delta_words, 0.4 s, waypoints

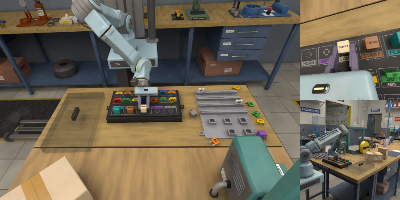R -66 563 599, -2 57 -82, -100 0 2, 25. Base. Camera 1485, -3 66 75, 100 5 0

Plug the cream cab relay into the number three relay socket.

R down 13 near 1 tipaway 1 close 10 B500500500
